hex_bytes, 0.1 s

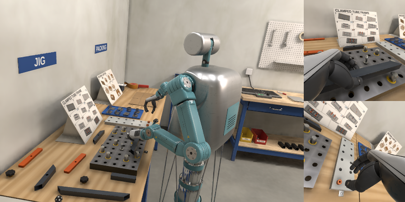R 41 580 1566, 1 100 0, -84 0 54, 30, tips 15 24 124, 24 70 125, 7 70 125. L -27 648 1248, 9 73 68, 99 -1 -12, 20, tips 15 -29 124, 24 -64 125, 6 -64 125. Base. Camera 733, 3 30 95, 100 -10 0

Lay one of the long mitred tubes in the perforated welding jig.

800800800800800800AFF8008008008008008008008008007E5802816800800800F37800800800800800800800800800800800800
